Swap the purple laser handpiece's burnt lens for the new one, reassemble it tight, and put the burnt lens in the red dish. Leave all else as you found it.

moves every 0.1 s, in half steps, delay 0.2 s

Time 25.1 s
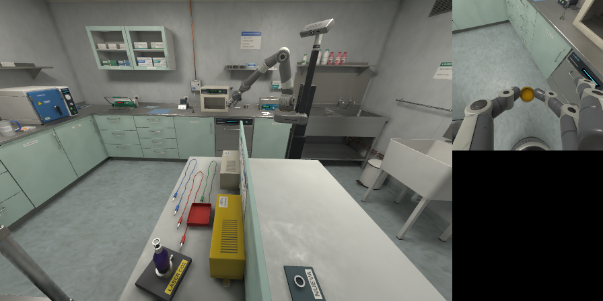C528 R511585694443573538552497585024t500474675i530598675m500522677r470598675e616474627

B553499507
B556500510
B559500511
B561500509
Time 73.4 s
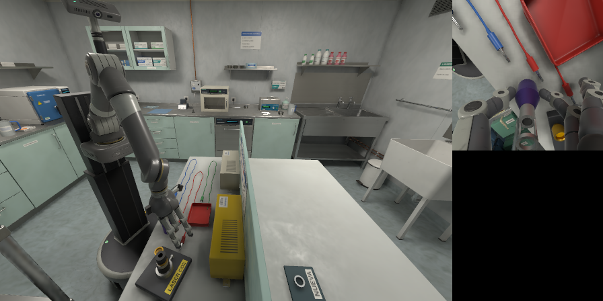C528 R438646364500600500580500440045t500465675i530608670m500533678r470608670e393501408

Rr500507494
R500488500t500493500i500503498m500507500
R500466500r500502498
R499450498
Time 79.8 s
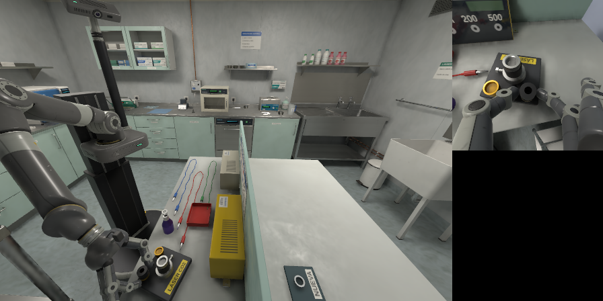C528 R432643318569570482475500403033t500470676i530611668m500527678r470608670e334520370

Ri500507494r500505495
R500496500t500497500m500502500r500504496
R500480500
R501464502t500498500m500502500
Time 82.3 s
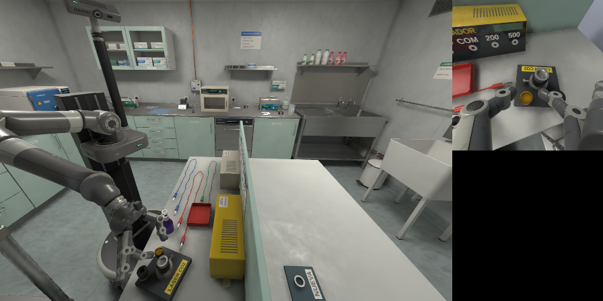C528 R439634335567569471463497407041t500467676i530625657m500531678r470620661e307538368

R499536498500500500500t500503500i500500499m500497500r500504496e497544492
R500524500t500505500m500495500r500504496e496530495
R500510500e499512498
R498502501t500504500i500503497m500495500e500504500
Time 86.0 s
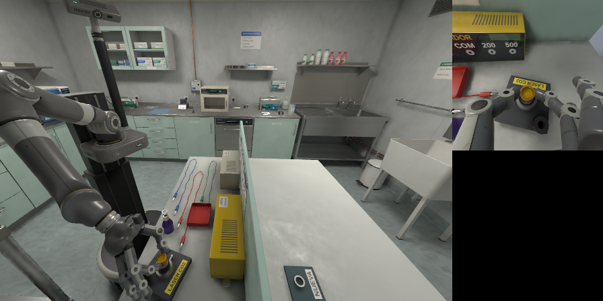C528 R447632323571569485482498402024t500475676i530595676m500522677r470594677e339515373

R500502500500500500500
hold
Rt500506498m500492497
Rt500502499m500498499
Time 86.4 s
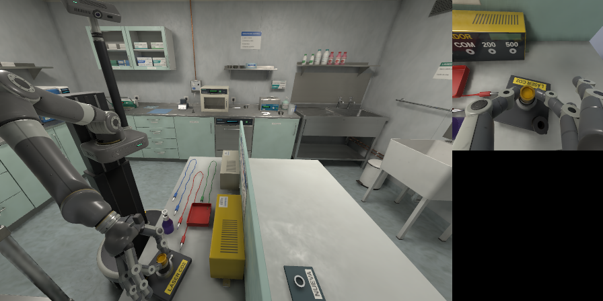C528 R447632323571569486482498402024t500475676i530595676m500522677r470594677e339515373

Rt500499500m500501500
Rt500497500m500502500
Rt500496500m500503500
Rt500495500i500502499m500504500r500502499
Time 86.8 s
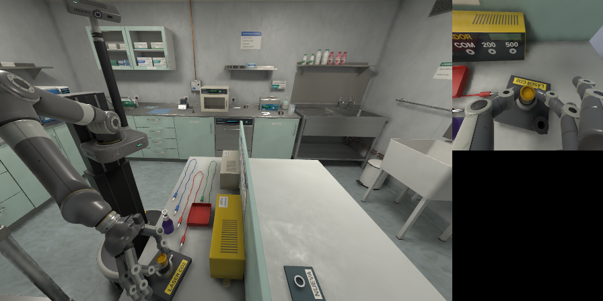C528 R447632323571569486482498402026t500474675i530595676m500524678r470594677e339516372

Rt500495500i500515492m500505500r500516492
Ri500520489r500517491
Ri500520488r500516490
Ri500515489r500512491
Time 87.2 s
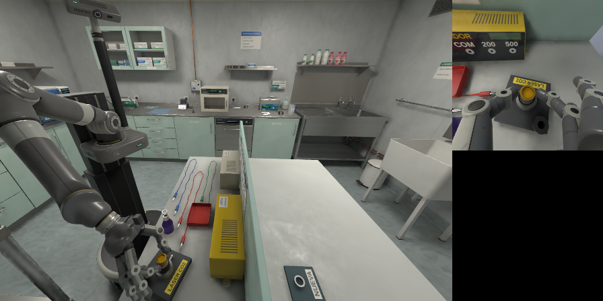C528 R447632323571569486482498402035t500469676i530599674m500528678r470599675e339516372

Ri500509492r500512490
Rm500501500r500510492
R500494500i500505496
R500480500i500503497r500504497
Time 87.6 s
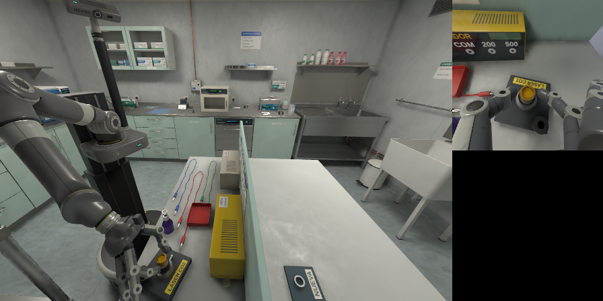C528 R447632323571569486482498402039t500467676i530620661m500530678r470618663e339516372

R497468502
R482478503i500505496
R464494499i500503497
R446512488504504502500
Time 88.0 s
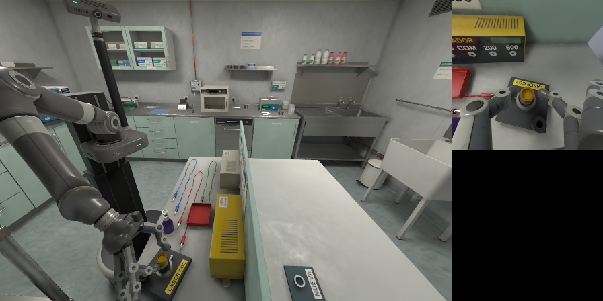C528 R447628323571569485482498402040t500467676i530618663m500531678r470625657e339512374

R440520480505508504500i500505496
R453522478502510503500i500503497
R472518483502508503500
R487510490i500505496
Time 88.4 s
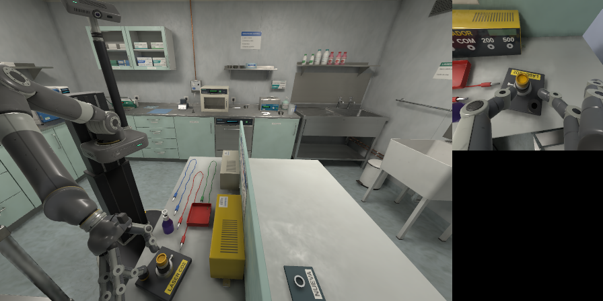C528 R436630321570570484479499402040t500467676i530617663m500531678r470625657e335511376

R496504495500502500500i500504497
hold
Ri500505496
Ri500504496
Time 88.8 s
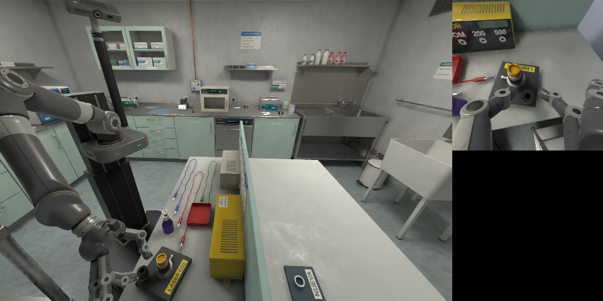C528 R432632318568571483475500403040t500467676i530619662m500531678r470625657e333512375

hold
Ri500503497
Ri500503497
hold
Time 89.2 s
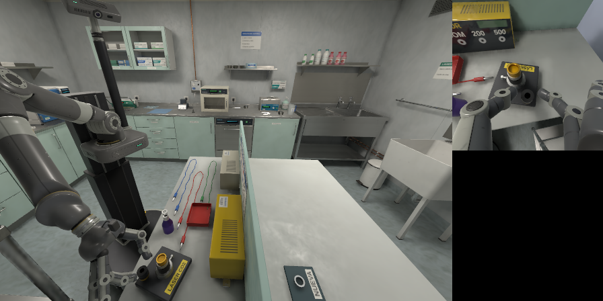C528 R432632318568571482475500403040t500467676i530621660m500531678r470625657e333512375

hold
R500514500i500503497
R500528497501502502500t500503500i500504496m500497500
R500532497i500504496m500496499r500499501
R500528500i500505495m500498500r500499500
R498518501t500504500m500496500
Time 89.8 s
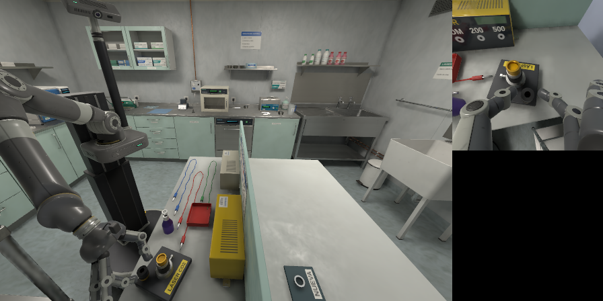C528 R432635318568571482475500403039t500468676i530620661m500530678r470625657e333514373

R500508500t500504500m500497501
Rt500504500m500496500r500503497
Rt500504500m500496500
Rt500502500i500505496m500497499
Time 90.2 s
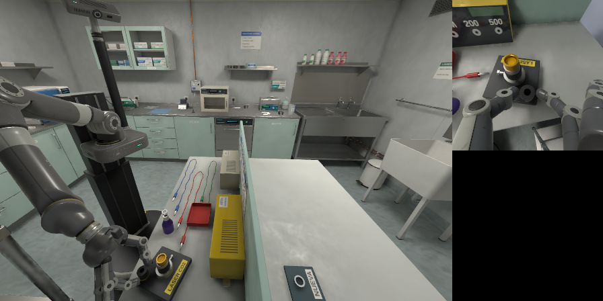C528 R432640318568571482474500403031t500472676i530619662m500526678r470620661e332518371

R500500500t500505499i500502498m500492498r500502498
Rt500508497i500498502m500487495r500498502
Rt500509497i500493505m500487496r500494505
Rt500510497i500493506m500486496r500493505
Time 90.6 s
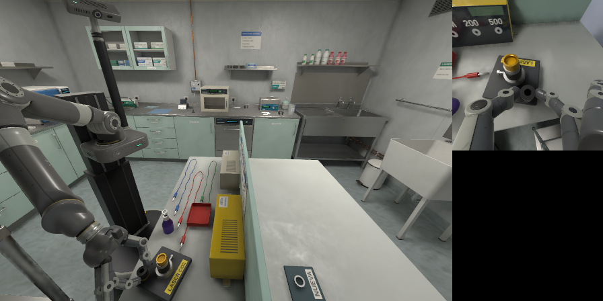C528 R432640318568571482474500403026t500474676i530620661m500524678r470620661e332518371

R500486500i500493505m500487496r500493505
R500466500i500492505r500495504
R508448504499496498500i500492505r500494504
R523434507499492496500i500493504r500496502
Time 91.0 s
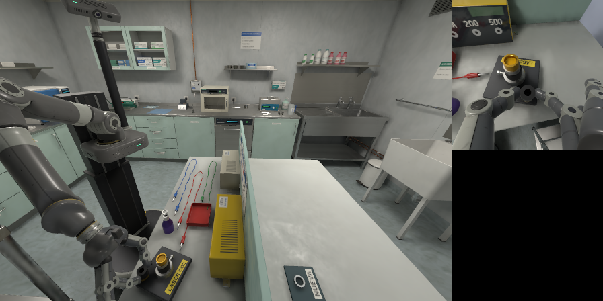C528 R432639317568571482474500403024t500475675i530612667m500522677r470611668e332517372

R541442511500490497500i500493504r500499501
R559462518500488500500
R560484520500490503500i500495502
R541500514
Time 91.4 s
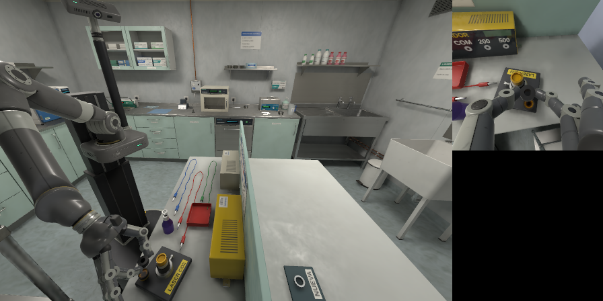C528 R435628318570570484478500402024t500475675i530604672m500522677r470603673e337508377

R519506508501498502500i500497501
R507504502i500496502
hold
R501500502
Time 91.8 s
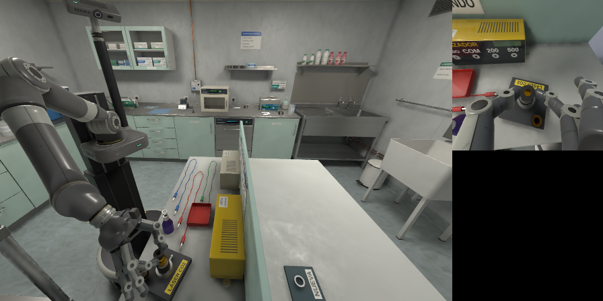C528 R446625322569571489484500401024t500475675i530598675m500522677r470606672e346507378

hold
hold
hold
hold
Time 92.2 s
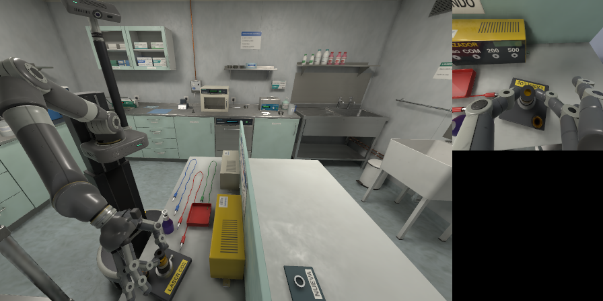C528 R447625322570571489484500401024t500475675i530595677m500522677r470606672e346507378

R501504502
R500508503497498500500
R500510503
R500508500500500500500
R500508500
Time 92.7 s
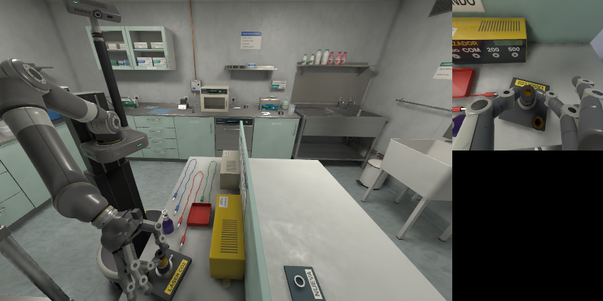C528 R447626323570571489485499401024t500475675i530595677m500522677r470606672e346508378

R500508500
R500510500
R500508500
hold
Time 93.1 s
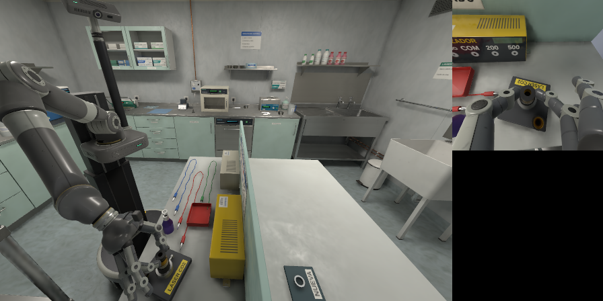C528 R447628323570571489484500401024t500475675i530595677m500522677r470606672e345510377

hold
Rt500506498m500491497r500501499
R500502500t500502499m500497499
Rt500499500m500501500r500501500
Rt500498500m500502500
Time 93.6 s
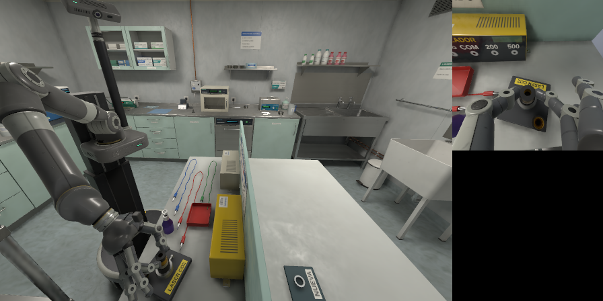C528 R447629323570571489484500401024t500475675i530595677m500523677r470606672e345510376

Rt500496500m500503500
Rt500495500i500502499m500504500r500503498
Rt500495500i500516491m500505500r500510493
Ri500520488r500513490
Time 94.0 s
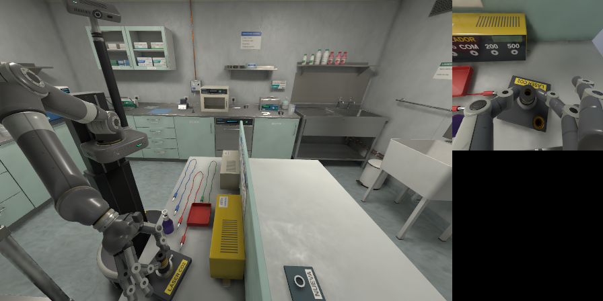C528 R447629323570571489484500401030t500472675i530595677m500526678r470606671e345511376

Ri500520488r500512491
Ri500514490r500510492
Rt500499500i500510492r500507494
Ri500505495
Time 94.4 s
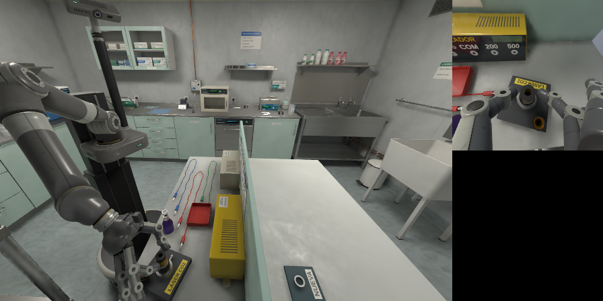C528 R447629323570571489484500401038t500468676i530613666m500530678r470617663e345511376

R500496500i500503497
R500480500
R498468504497498502500r500501499
R491468514490486510500
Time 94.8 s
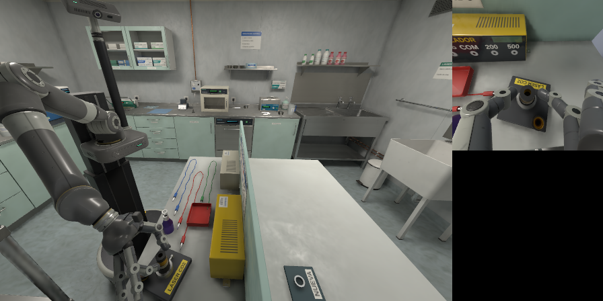C528 R447628323570571489484500401039t500467676i530617663m500530678r470624658e345510376

R487474525483474521500
R482478539475460529500
R480482553469448536500
R479486559471442537500
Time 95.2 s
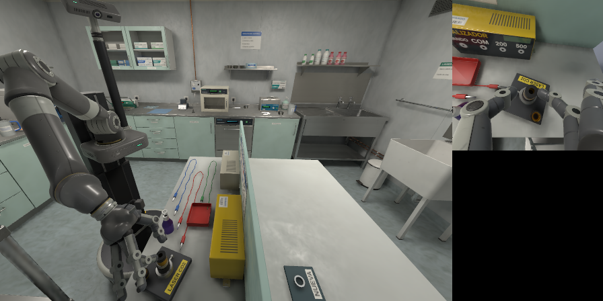C528 R444622327563577491499489401039t500467676i530616664m500530678r470625657e349502383

R484488558473440541500t500494500m500506500
R486490558476438541500t500491500m500509500
R492490562479438541500
R494492565483438541500m500505500
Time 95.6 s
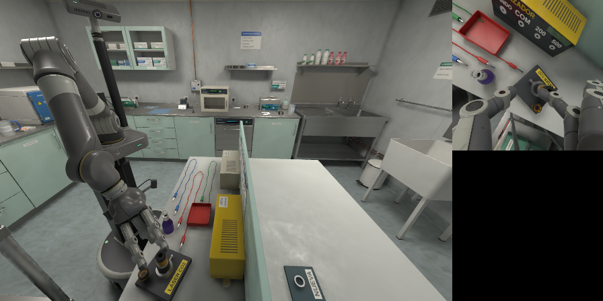C528 R440620338546589495540475412041t500466676i530616665m500531678r470625657e361491396

R498494567486438541500
R502498569492442539500
R504500568497448535500
R504504552499462526500
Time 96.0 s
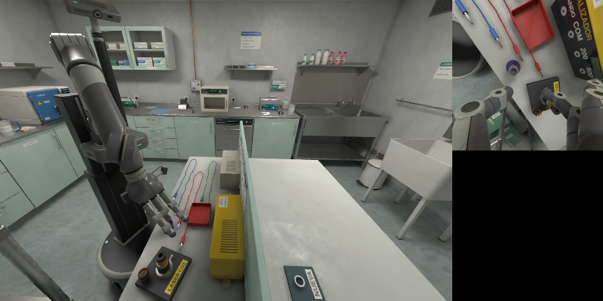C528 R438618353517599498585485449057t500459676i530616665m500539678r470625657e372487408

R504508532499476516500
R502508516502488509500
R502504506501494504500
R501500502
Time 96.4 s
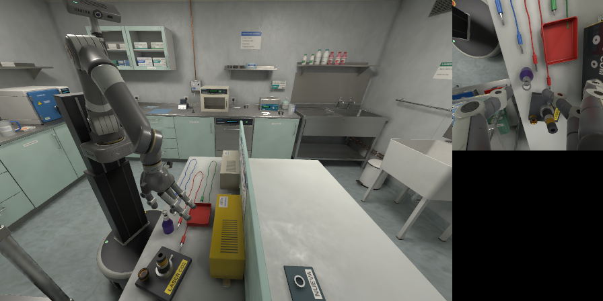C528 R438619363501600499596499472057t500459676i530616665m500539678r470625657e378487413

hold
hold
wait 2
R500520500502500499500
R500542500
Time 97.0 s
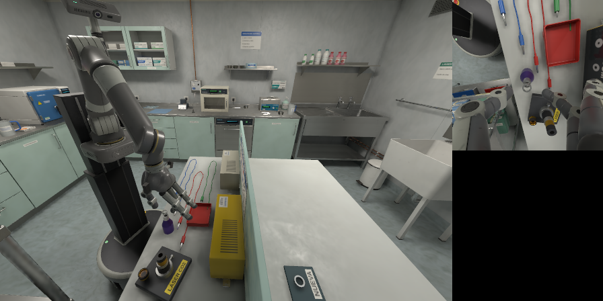C528 R439619364500600499596500474057t500459676i530616665m500539678r470625657e379488413

R500560500
R500566500500502500500t500504500i500509492m500496500
R498568501
R498566501t500505500m500495500
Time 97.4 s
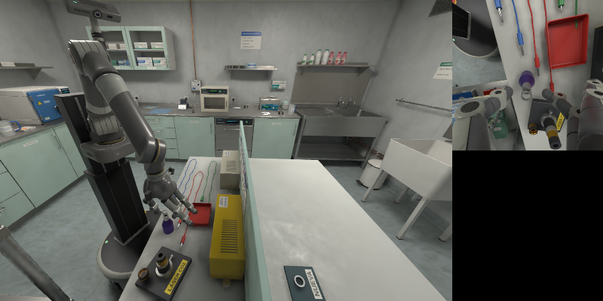C528 R439629364500600500596500473057t500459676i530616665m500539678r470625657e382491410

R500560500i500505495m500495500r500499501
R501550502i500505496m500498500r500500501
R501530502t500505500m500496500
R500512500m500496500
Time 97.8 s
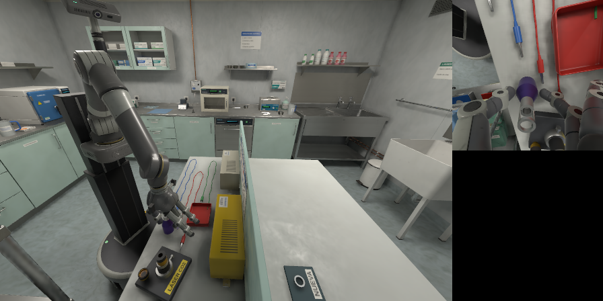C528 R439643364500600500596500473047t500463676i530620661m500533678r470624657e387498405

R499502498t500505500m500496500
Rt500499500m500500501r500501499
Rt500504499i500501499m500492498r500499500
Rt500509497i500497503m500484495r500496503
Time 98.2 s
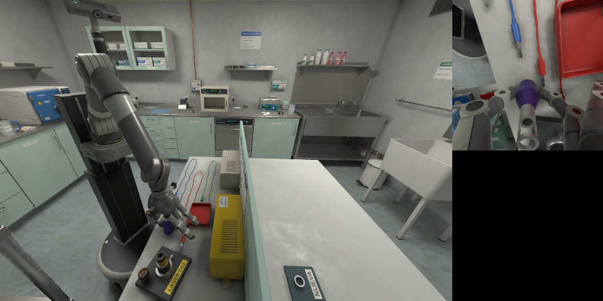C528 R439646364500600500596500473041t500467676i530623659m500531678r470623658e389501403

R500498500t500513496i500493506m500479493r500493506
R502482499500496500500i500490508m500481494r500493505
R501462494500490500500t500514497i500491507m500481494r500495504
R504442479500472500500t500513497i500493505r500495503
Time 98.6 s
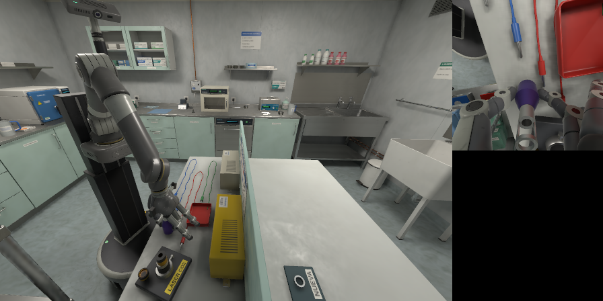C528 R439645364500600500596500473038t500467675i530619662m500529677r470615665e389501403

R508430461500450500500i500495503r500494504
R512428443500432500500i500496503
R515432434500420500500i500495503r500494504
R515444431500416500500
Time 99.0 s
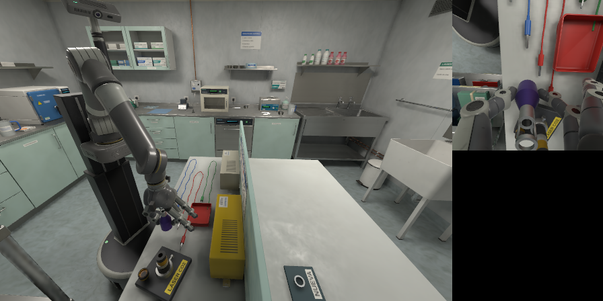C528 R440632358500600500600500502038t500468675i530609669m500529677r470608670e384497403

R517452429500416500500i500499501e477524457
R518458428500418500500e483532455
R518462424500418500500e485542451
R518474424500422500500e488550448
